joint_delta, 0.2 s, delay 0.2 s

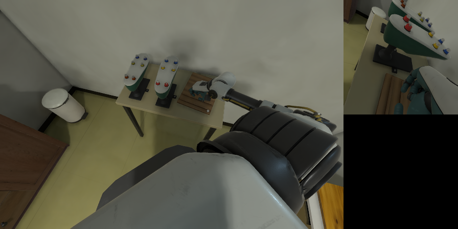R joints -23 55 108 53 -41 -4, 362 -418 125, 0 0 -100, 95 30 0, 12, tips 17 28 106, 18 66 108, 6 44 74, -10 40 66, -22 39 60. Torso joints 441. Base. Head -33 61. Camera 45 -41 785, 40 -26 -88, -54 -84 0

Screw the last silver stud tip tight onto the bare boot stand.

R508509322836512021499t500500500i500500500m500499500r500500499l500500500 B500500500
